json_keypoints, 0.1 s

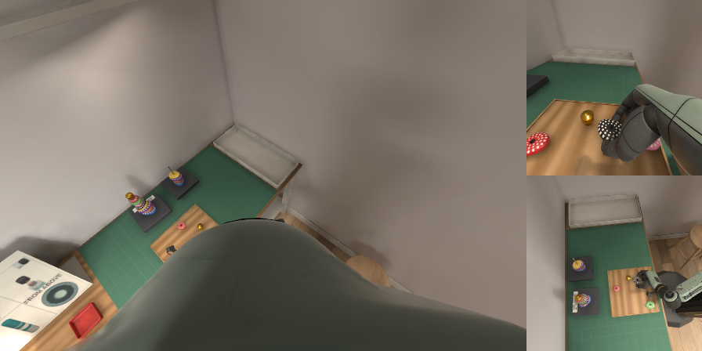R 374 243 27, 46 26 -85, 50 -86 0, 26, tips 20 24 149, 20 86 150, 8 52 82, -13 48 73. Base. Camera 99 -9 980, 53 -7 -84, -13 -99 0
{"arm": {"points": [319.2, 211.7, 129.2, 362.3, 263.4, 27.2, 385.5, 223.5, 27.2], "thumb": [19.6, 23.9, 148.5], "index": [19.9, 86.0, 149.7], "middle": [8.2, 52.3, 82.0], "ring": [-13.2, 48.3, 72.9]}, "base": [0.0, 0.0, 0.000]}

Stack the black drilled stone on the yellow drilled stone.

{"arm": {"points": [319.3, 211.7, 132.1, 365.9, 257.2, 30.1, 382.0, 229.8, 30.1], "thumb": [21.1, 44.6, 144.4], "index": [22.6, 66.5, 145.3], "middle": [8.2, 52.3, 79.3], "ring": [-13.2, 49.3, 70.8]}, "base": [0.3, 0.0, 0.000]}
